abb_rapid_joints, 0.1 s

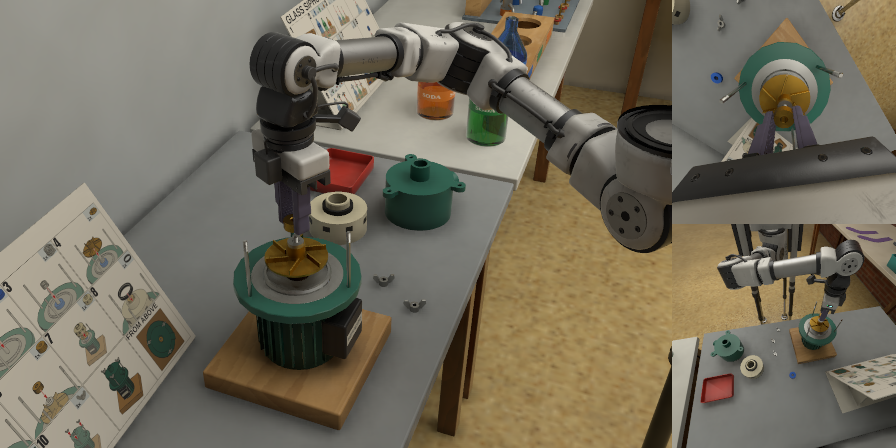R joints 36 101 -73 104 -74 104 -169, 685 141 264, -1 0 -100, -87 49 1, 25. Torso joints 593. Base. Camera 296 898 845, 33 -75 -57, -92 -39 -1
MoveAbsJ [35.8,101.3,-72.8,103.8,-74.1,103.8,-169.3], vmax, fine, tool0;
g_MoveTo 25.3;
Set_torso [592.6];
Set_base [0.0,0.0,0.0];

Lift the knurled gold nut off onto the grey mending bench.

MoveAbsJ [37.9,102.9,-70.9,101.0,-72.7,105.9,-169.7], vmax, fine, tool0;
g_MoveTo 0.4;
Set_base [-0.1,0.0,0.0];
